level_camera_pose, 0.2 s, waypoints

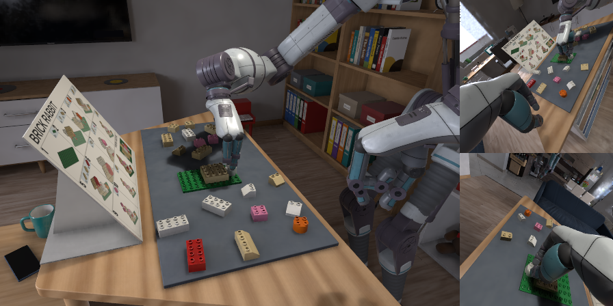R 5 416 739, 1 100 3, 17 2 -99, 0, tips 21 44 154, 25 69 155, 9 54 92. L 236 292 406, 0 100 0, 97 0 -23, 3, tips 21 -41 153, 24 -75 155, 8 -54 93. Camera 471, 0 47 88, 100 -1 0
R501604435501600503517502401000t500500500i500500500m500500500 L559573352500600500597500477003t500500500i500500500m500500500

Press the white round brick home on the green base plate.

R501607436502600497517496401000t501502499i500502501 L559573352500600500597500477004i500499500
